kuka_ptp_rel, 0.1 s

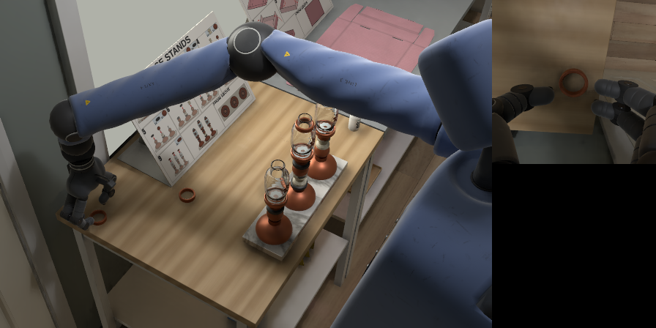R joints 91 -14 -122 51 -65 21 50, 876 238 29, -1 0 -100, -31 95 0, 49, tips 0 -37 159, 15 35 160, -15 34 160. Torso joints 770. Base. Camera -179 660 1399, 50 -45 -74, -66 -75 1

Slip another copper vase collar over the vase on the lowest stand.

PTP_REL {A1 -0.02, A2 -0.05, A3 -0.27, A4 -0.12, A5 0.24, A6 0.39, A7 -0.01}
SET_torso({t1 1.2})
